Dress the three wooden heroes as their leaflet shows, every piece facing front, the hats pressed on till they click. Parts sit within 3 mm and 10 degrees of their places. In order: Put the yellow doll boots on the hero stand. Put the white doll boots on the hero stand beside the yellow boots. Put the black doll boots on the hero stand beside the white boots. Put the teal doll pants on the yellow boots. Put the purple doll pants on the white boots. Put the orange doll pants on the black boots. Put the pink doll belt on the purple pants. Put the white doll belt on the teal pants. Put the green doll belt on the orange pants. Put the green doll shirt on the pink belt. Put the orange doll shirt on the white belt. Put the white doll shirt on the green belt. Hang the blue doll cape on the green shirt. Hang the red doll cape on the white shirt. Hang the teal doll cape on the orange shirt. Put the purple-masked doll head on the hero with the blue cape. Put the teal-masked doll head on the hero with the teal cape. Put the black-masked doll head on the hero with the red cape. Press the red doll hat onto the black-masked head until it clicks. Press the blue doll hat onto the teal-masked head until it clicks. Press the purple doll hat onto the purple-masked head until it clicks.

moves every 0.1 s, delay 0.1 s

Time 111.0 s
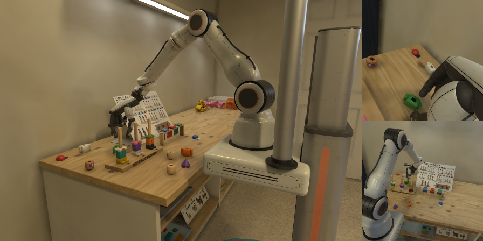C512 R423578532503598480400503501021t522537676i522596678m509562606r486557594l470556585e521455498

R495503500501506501500
R495504500501505502500
R495504500501505502500
R496505500500504501500
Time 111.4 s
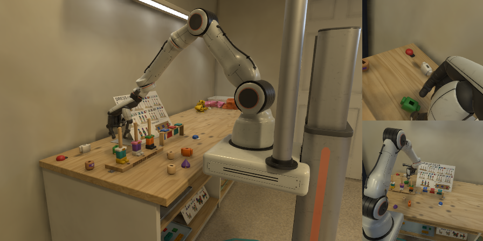C512 R420579533500598481400502509021t522537676i522596678m509562606r486557594l470556585e520455496

R497506499500503501500
R498505499
R500504499
hold
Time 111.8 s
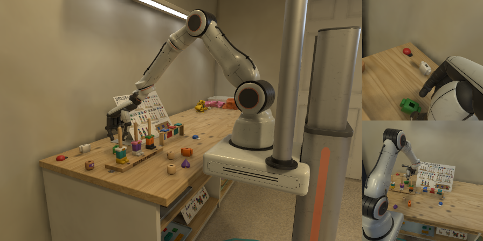C512 R418582532498598481401501513021t522537676i522596678m509562606r486557594l470556585e519456497

R501501500
hold
hold
R498507495
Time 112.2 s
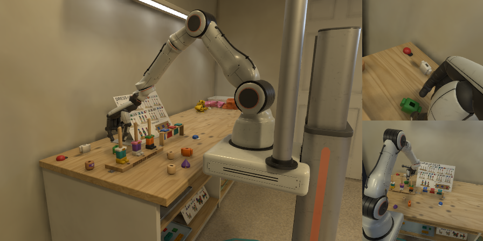C512 R418583532498598481401501513021t522537676i522596678m509562606r486557594l470556585e519456497

R496516491
R497522492
R499519496t500502500i500497500
R500516498t500505500i500495500
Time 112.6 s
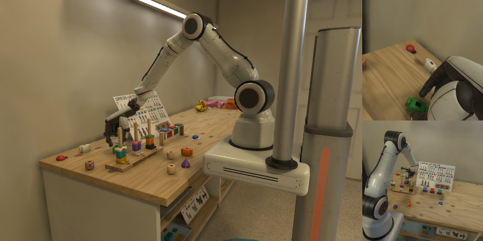C512 R417590530499598481401501513021t522537676i522596678m509562606r486557594l470556585e516458497

R501513499
R501507500t500504500i500495500
Rt500504500i500495500
Ri500495500
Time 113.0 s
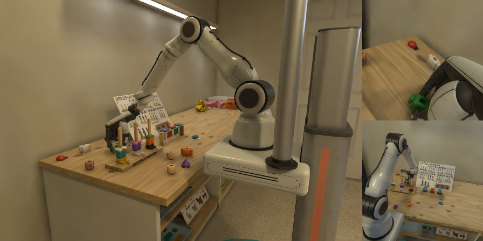C512 R417595529498598481401501513013t522542676i522590678m509562606r486557594l470556585e513461499

Rt499500500i500499500
Rt500503499i500495498m500500499r500500499l500500499
Rt500508498i501491497m500500496r500500496l500500496
R501497500t501513496i501488496m500499495l501500496
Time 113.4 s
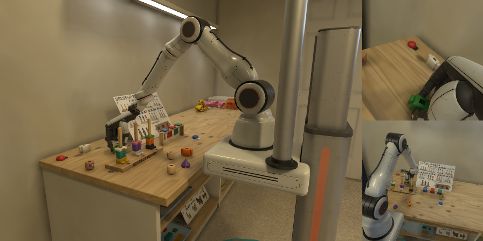C512 R417595529498598481401501513011t521543677i522587678m509562605r486557594l470556584e513461499

R501489499500498501500m500500495r500500496l501501496
R502479499500495501500i502489497m500500495r500500496l501501496
R503472498500487501500m500500496r500500496
R506472496501479501500t501511497m500500496r500501496l500501497
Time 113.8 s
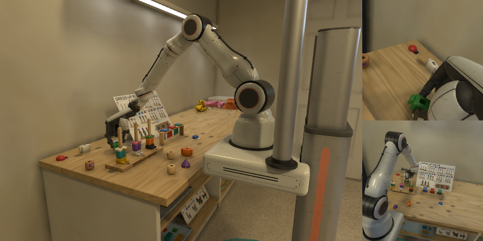C512 R417589529498598481400499507009t521544676i522587678m509562598r486557588l470557579e515459498

R509473496501473500500m500500496r500501496l500501497
R512473496500470500500
R512475496500469500500m500500496r500501496l500501497
R511476495500469500500
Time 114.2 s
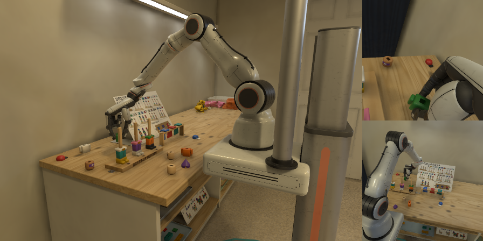C512 R421577528504599484405499468009t521544676i522587678m509562594r486557583l470558575e517458499

R511476495500468500500m500501496r499502498l500501498
R512477495500469500500
R512478494500469500500m500501498r499502499l500501499
R511477493500469499500
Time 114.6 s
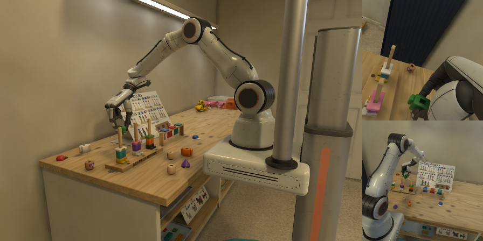C512 R426568526509599490430499429010t521544676i522587678m509563590r486559581l469559573e515461501

R512478493501468499500r500502499
R513480493502469500500
R513481492502469500500
R513481491502469499500
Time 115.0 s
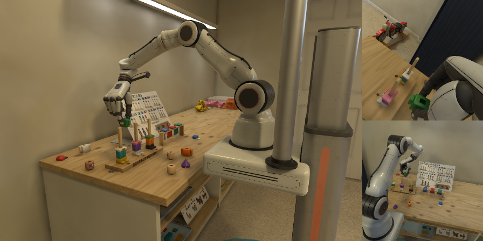C512 R431558523510599498469502405010t521544676i522587678m509564589r486561580l469560572e511464501

R513483491502469498500
R513484491502469498500
R514486490501468498500
R514487490501469498500
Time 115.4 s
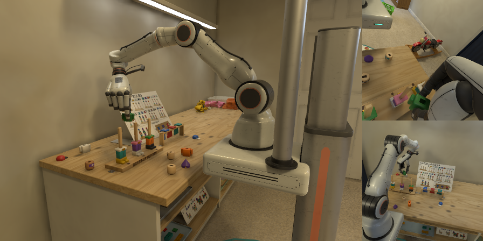C512 R436551520509599507516506401010t521544676i522587678m509564589r486561580l469560572e508465497

R513489490502470497500
R513491489502469496500
R512493488501469495500
R512494489501470495500
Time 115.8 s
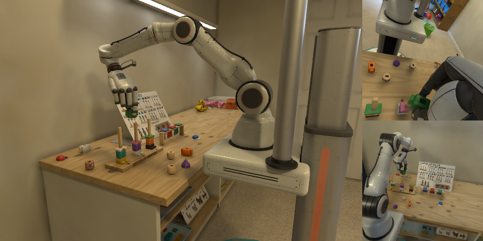C512 R441547516507599514558507419010t521544676i522587678m509564589r486561580l469560572e506463490

R511497490501474495500
R509499491500478495500
R507504494500483496500t502511498
R505507495500488497500
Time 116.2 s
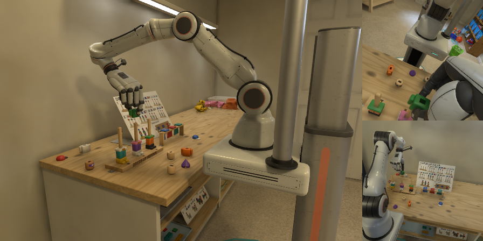C512 R445546512507598517584503446010t521544676i522587678m509564589r486561580l469560572e506461483

R504505497500493498500
R502501499
hold
hold
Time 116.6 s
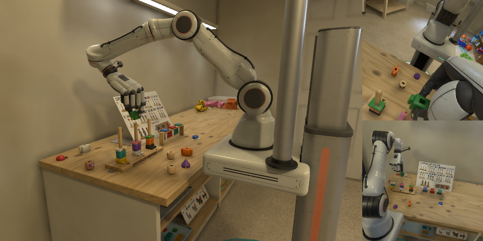C512 R445547511508598518589501454010t522544676i522587678m509564589r486561580l469560572e505460481

hold
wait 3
R501505501
R501511501499500500500
R501513500
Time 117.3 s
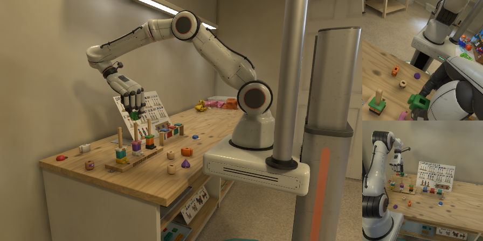C512 R445549511508598518589501454010t522544676i522587678m509564589r486561580l469560572e505461481

R501511500500500500500
R501514499502500499500
R501520499504500498500
R501526498507500497500
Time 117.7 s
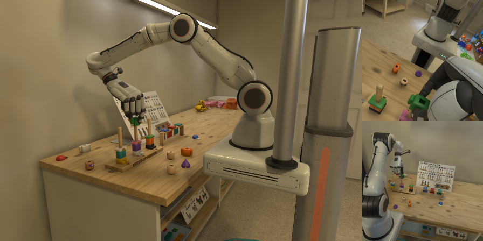C512 R445556511510598519588500453010t522544676i522587678m509564589r486561580l469560572e503463481

R500530498509500496500
R501529498506499497500
R501526499
R502519500501500501500
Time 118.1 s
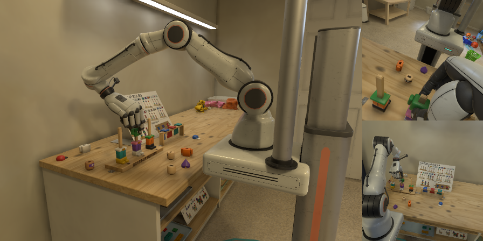C512 R445568511515595528589500454010t522544677i522587678m509564589r486561580l469560572e498468480

R502514500
R501507500
hold
hold
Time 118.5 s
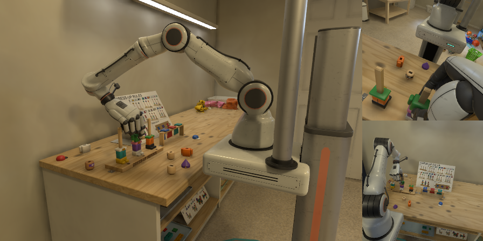C512 R445574511514595529589501454010t522544677i522587678m509564589r486561580l469560572e496470480

Rt501509498i501492498
R501498501t500503499i500497499
R502497501t500499500i500501500
R502495500t500499500i500501500
R501492500t500498500i500502500
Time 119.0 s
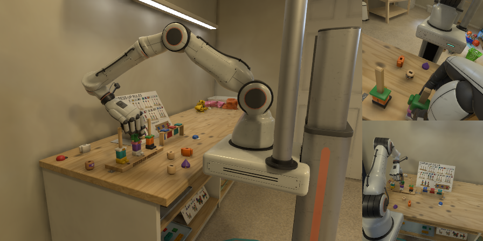C512 R445573511514595529589501454012t522543677i522588678m509564589r486561580l469560572e496470480

R501488500t501498500i500502500
R503481502500503500500t500495500i500506500m500499502r500499502l500499502
R506476504500508500500t499496500i499505500m500500503r500500505l500500504
R513479508499516499500t499498500i499504500m500499510r500499506l501498505
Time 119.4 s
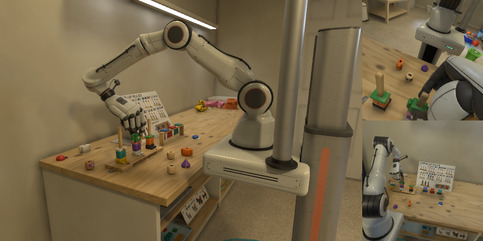C512 R446568511514595529588501452017t523539677i522591678m509563590r486561580l468560573e498468480

R522485510499524499500m500499506r500495506l502497508
R531492510498529499500m500497507r500496506l501498505
R539497508498531498500m499498505r500499507
R543501508498532497500m499499505l500500502
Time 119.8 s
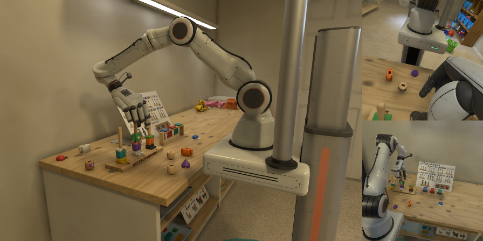C512 R454561514522595522569500427020t522537677i521595678m510561598r486556588l470556581e504464486

R544505508498532498500r500500503l501499503
R545510510498532499500m500501502r500500501
R544515512499532499500m500501502
R543520514500531499500m500501502
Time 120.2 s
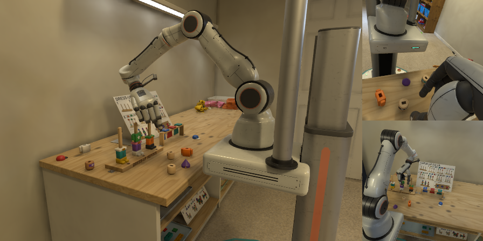C512 R473564517531595507528498404019t522537677i522596678m509560603r486557594l470556584e516456494

R542524515501530499500m500501502
R538527513502526500500m500501502
R532528510503521502500
R524526505503513502500
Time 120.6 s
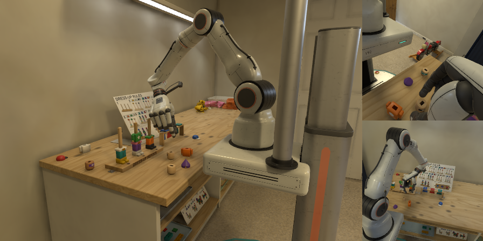C512 R491575523533594493484498401020t522537677i522596678m509561605r486557594l470556584e527453502

R516520501502506501500
R508512499
R503503499501500500500
hold
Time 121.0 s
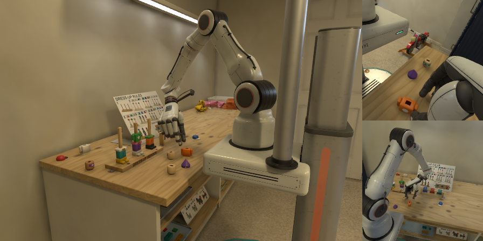C512 R498584524530595491470500405020t522537677i522596678m509561605r486557594l470556584e531453505

hold
hold
hold
R500499499
R499499499
